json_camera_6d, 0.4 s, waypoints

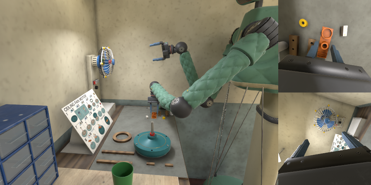R 103 -300 1266, -97 11 23, 23 76 60, 110. L 126 157 1399, -2 100 7, -99 -2 11, 42. Base. Camera 1403, 0 -96 -27
{"right": {"position": [0.103, -0.300, 1.266], "rotation": [0.110, -0.635, 0.765, 0.231, 0.765, 0.601], "gripper": 0.110}, "left": {"position": [0.126, 0.157, 1.399], "rotation": [-0.114, 0.065, -0.991, -0.993, -0.023, 0.113], "gripper": 0.042}, "base": [0.000, 0.000, 0.000]}

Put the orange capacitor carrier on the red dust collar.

{"right": {"position": [0.104, -0.300, 1.266], "rotation": [0.110, -0.635, 0.765, 0.231, 0.765, 0.602], "gripper": 0.110}, "left": {"position": [0.125, 0.167, 1.402], "rotation": [-0.115, 0.066, -0.991, -0.993, -0.023, 0.113], "gripper": 0.042}, "base": [0.000, 0.000, 0.000]}
